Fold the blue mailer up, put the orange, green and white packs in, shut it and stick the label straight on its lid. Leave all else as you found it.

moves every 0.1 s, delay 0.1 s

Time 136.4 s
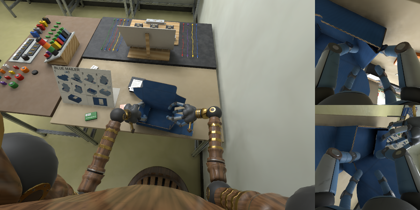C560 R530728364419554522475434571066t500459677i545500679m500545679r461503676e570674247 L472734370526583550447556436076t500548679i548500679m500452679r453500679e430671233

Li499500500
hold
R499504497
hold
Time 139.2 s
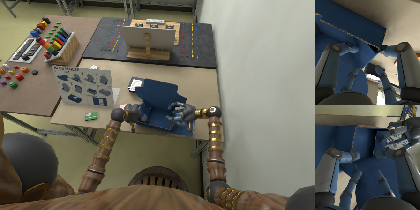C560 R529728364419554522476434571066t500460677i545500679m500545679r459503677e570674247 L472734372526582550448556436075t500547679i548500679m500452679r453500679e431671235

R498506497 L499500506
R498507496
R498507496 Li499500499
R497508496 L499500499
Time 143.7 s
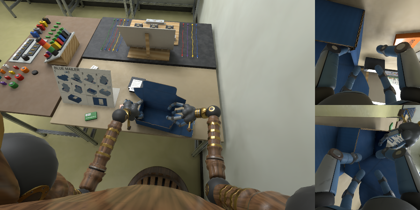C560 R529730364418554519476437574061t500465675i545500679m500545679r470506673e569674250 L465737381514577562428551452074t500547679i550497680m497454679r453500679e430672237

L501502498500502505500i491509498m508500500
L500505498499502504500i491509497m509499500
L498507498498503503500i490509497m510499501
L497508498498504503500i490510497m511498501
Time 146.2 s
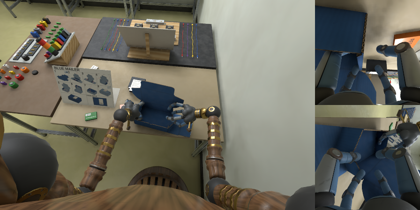C560 R529731364418554519477437574064t500462676i545500679m500545679r470506672e569674250 L465739381514579559424547455076t500547679i543504678m501452679r453500679e430672239

L499500499500499501500i503498500
L502501497500493500500i503498500m498502499
L506500494500486498500i502498500
L506497494501486498500
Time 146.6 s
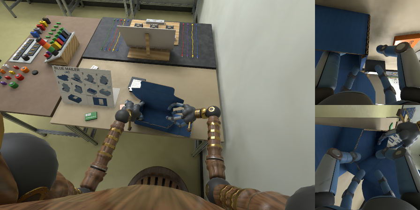C560 R529731364418554519476437574064t500462676i545500679m500545679r470506672e570674250 L466739379507579561431548446076t500547679i547501678m500452679r453500679e431672238

L505493495501489498500i501499501m499503499
L503490497501494497500
L500489499501497498500i500499500m500501500
L497491499500499499500m501499501
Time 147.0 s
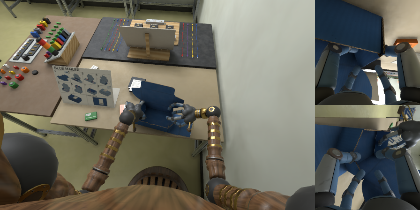C560 R529731364418554519476437574064t500462676i545500679m500545679r470506672e569674250 L467736378505578563437551441074t500547679i548500679m499454678r453500679e432672236

L495494500500500499500
L494497502i499501500
L494499502i498501500
L493499502
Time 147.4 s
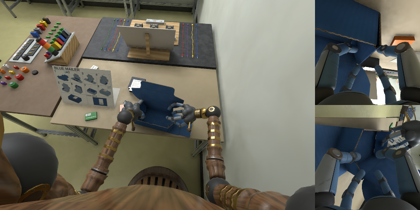C560 R529731364418554519476437574064t500462676i545500679m500545679r470506672e570674250 L464734379505578562438552441075t500547679i550499680m500453679r453500679e431672235

L493500502500501500500i496502499
L496500501
Li495502498
Li494502498
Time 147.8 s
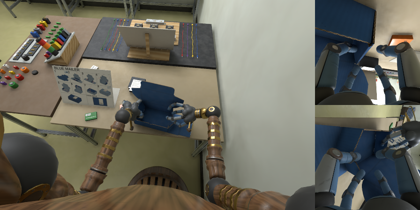C560 R529731364418554519476438574064t500462676i545500679m500545679r470506672e570674250 L463734379506578562438552441075t500547679i550499680m500453679r453500679e431672235

Li493502498
hold
L500502499i493503498
L501505499i493503498
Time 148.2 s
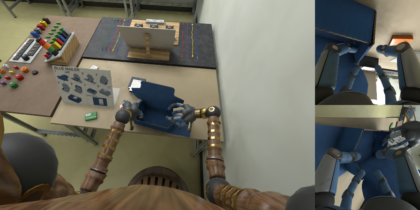C560 R529731364418554519476437574064t500462676i545500679m500545679r470506672e569674250 L463734379506578562438552441075t500547679i548499679m500453679r453500679e431672235

R499506498498501501500 L500507500
L499507500500501501500i495503499
R498506498498500502500 L498507500500502501500i497503500
R498506498497500502500 L497508500i498503500
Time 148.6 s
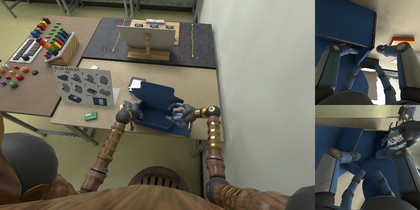C560 R529730364417553518477439576065t500461677i545500679m500545679r470506672e569674251 L463736380507577563437552443077t500547679i543500678m500451679r453500679e431672236

R498505499 Li500503500m500502500
R498505499497501501500 L498506500499500501500i501502500
Li501502501m500504500
R499506498 Li501502501
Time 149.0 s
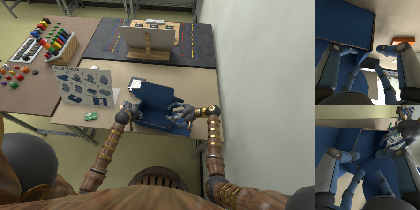C560 R529730365417553517477440577066t500459677i545500679m500545679r470505672e569674252 L463737380508577564437553444077t500547679i545501678m499450679r453500679e430671235

Li501502501m501505500
Li501501500
L498505500498500501500m501506500
L496506502498504501500
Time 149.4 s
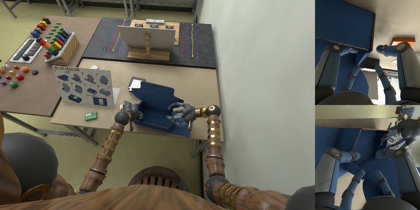C560 R529730365417553517478440577066t500459677i545500679m500545679r470506672e569674252 L463737380509577564437554444077t500547679i547501679m499450679r453500679e430671235

L495506503498508502500i500501500m502507499
L494506503498509502500
L495506503498509502500m502507499
L495507503498509502500m502508499
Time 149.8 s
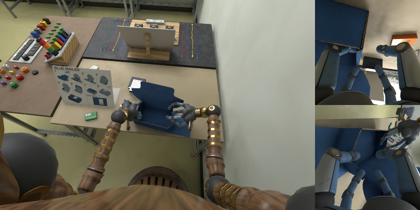C560 R529730365417553517478440577067t500459677i545500679m500545679r470506672e569674252 L462737381517577562430553453077t500547679i549499679m499451679r453500679e428671237

L495507502498508502500i497502499
L495507502498505502500m503509499
L496508501498502502500i494504499
Li493505499
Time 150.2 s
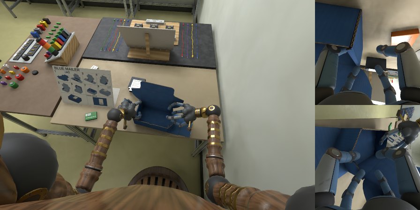C560 R529730365417553517478440577067t500459677i545500679m500545679r470506672e569674252 L462737382523576561426554459077t500547679i551497680m498451679r453500679e427671238

Li492506498m504510499
Li492507498
Li491507498m505511499
L496507500498500503500i491507498m505512498
L495506501499502504500i490508498
L495505502499504506500m505513497
L495505502500505506500i489508497
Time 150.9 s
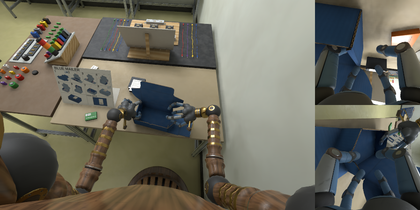C560 R529730365417553517478440577067t500459677i545500679m500545679r470506672e569674252 L462737382523576560424553462076t500547679i551498680m499451680r453500679e427671239

L495505502500505506500i488509497m506512497
R499505498 Li490508497
hold
hold
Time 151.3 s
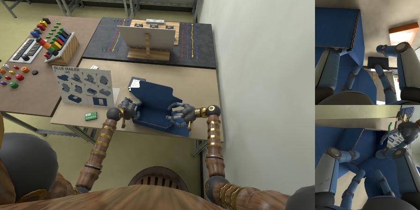C560 R528731364417553517478440577070t500456678i545500679m500545679r470507672e569674251 L461738382523577559421550465069t500547679i543502678m504458678r453500679e427671239

Li497504499m500502499
Li498504500m499500500
L498501498499501502500t500502500i501503500m498496500r498500500
L502502497494501503500i503503501m497494501
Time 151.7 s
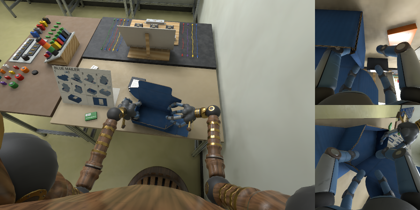C560 R528731364417553517478440577071t500455678i545500679m500545679r470507672e569674251 L461738382522578559420549465067t500547679i542502678m505460677r453500679e427671239

L506502495489501504500i504502501m497493501r498500500
L510502495486501505500i504501501m497494501
L511502494485500505500i503500500m498495501
L511502494485500505500i503500500
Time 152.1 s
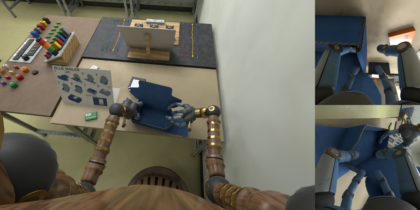C560 R529731364417553517478440577071t500455678i545500679m500545679r470507672e569674251 L465740379518589543417537458077t500549679i547503679m501453679r451500679e434673247

Rt500499500 L510502495485501505500t500497500i500498500m499502500r503500500
L509502496489501504500t500492500i500497500m499509500r509500500
L507502496493500503500t500488500i500498500m500512500r512500500
L503502497t500488500m500512500r513500500
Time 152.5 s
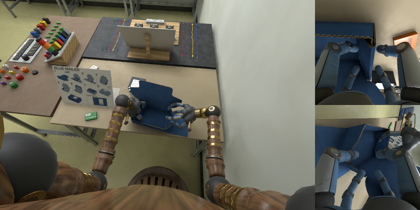C560 R529731364417553518478440577071t500454678i545500679m500545679r470507672e569674250 L467741377513595529415526454069t500544679i548501679m500456679r456500679e441674255

L500502499t500488500m500512500r513500500
L499503500t500502500m500512500r502500500
L499503500t500504499m500512500r498500499
L499502500t500494497i495500499m500505497r507500497
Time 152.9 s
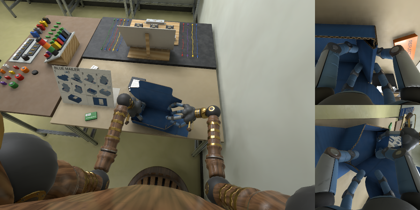C560 R529731364417553517478440577071t500454678i545500679m500545679r470507672e570674251 L468742377513595527415524453050t500539679i548500679m500469680r464501680e442674255

L498502500t500486496i486500496m500511493r517499494
L497503500t500487497i488500497m500508494r515499495
L498503500m498511494
L498503499500500501500t500495498i494501498m496511494r509498496
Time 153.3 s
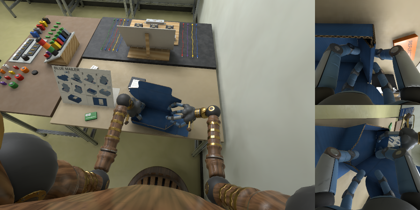C560 R529731364417553517478440577071t500454678i545500679m500545679r470507672e569674251 L467743377513595527415525453039t500530677i540499677m503471677r472501677e442674255

L498503499t500495498i494501498m496512494r509498496
L497504499t500494497i493501497m497511494r511499495
L496505500t500493497i492501497m498512494r512499494
L496505500t500493497i491501497m497513494r512499494
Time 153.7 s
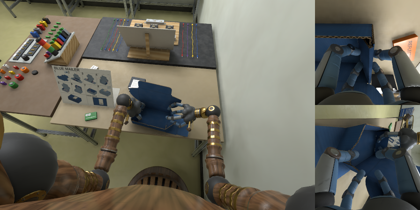C560 R528731364417553517477440577071t500454678i545500679m500545679r469507672e569674251 L466744378513595527415525454036t500527676i538499676m503471676r475501676e442674256

L496506499i490501496m497514493r512499494
L495506499t500494497i490502496m497515493r512499494
L495506500t500493497i489502496m497517493r512498494
L495506500t500494497i489503496m496517492r512498494
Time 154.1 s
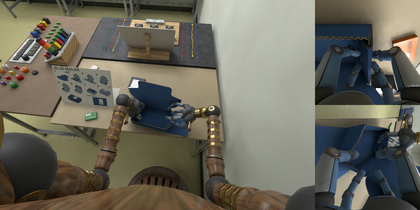C560 R528731364417553517477440577071t500454678i545500679m500545679r469507673e569674251 L466744378513595527415525454034t500524675i537497675m504471676r478502674e442675256

L495505499
L495505499r510498495
hold
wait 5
L495503499500499503500t500488493i479504490m495527485r520498488
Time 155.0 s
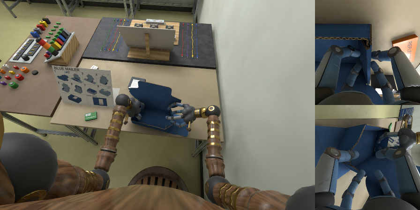C560 R528731364417553517477440577071t500454678i545500679m500545679r469507673e569674251 L465744378514595527415525454033t500524675i536496675m505471676r479502674e442675256

L495502498t500487493i478504490m495528484r521498487
Li478504490m495529484r521497487
Lt500487493i480506491m494528484r520496487
Lt500487492i480506490m494529483r521496486
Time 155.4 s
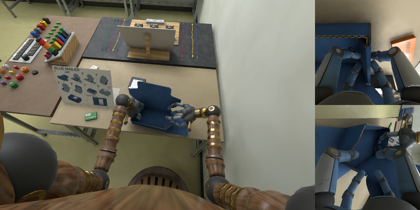C560 R528731364417553517478440577071t500454678i545500679m500545679r469508673e569674251 L465744378512595527415524454029t500522674i530493673m506474676r481504673e442674256

L497502499500499501500t500486492i480507490m494530482
Lt500486491i480507489m494530481r522496485
Lt500485490i479507488m494531480r523495484
Lt500484490i478507488m494532479r523495484
Lr523495483
Lt500484490i478508487m493533478r524495483
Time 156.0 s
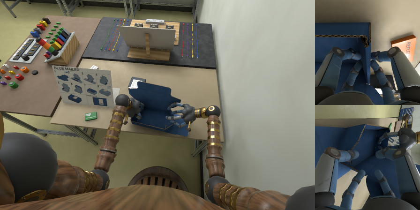C560 R528731364417553517478440577071t500454678i545500679m500545679r469508673e569674251 L465744378513595527415525453027t500521673i528492672m507475675r484506672e442674255

Lt500483489i477508487m493534477r525495482
hold
Lt500482488i477508486m493535476r525494481
R500501498 Lt500481488i476508486m493535475r526493481
R500491498
R502479497498500500500
